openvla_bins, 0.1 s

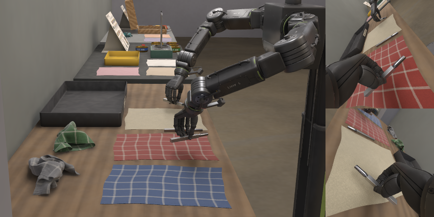R 60 -31 2028, -1 96 28, -60 22 -77, 6, tips 12 30 104, 16 49 105, 3 48 105, -11 48 101, -23 44 92. L 87 90 1544, -2 96 27, 43 25 -87, 6, tips 13 -28 104, 17 -48 106, 4 -47 105, -10 -47 102, -23 -43 92. Base. Camera 570, 1 -96 -27

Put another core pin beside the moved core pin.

129 130 122 128 140 132 0 128 128 128 128 128 128 128 128 128 128 128 128 128 128 128 127 126 134 128 120 125 0 128 128 128 128 128 128 128 128 128 128 128 128 128 128 128 128 128 128
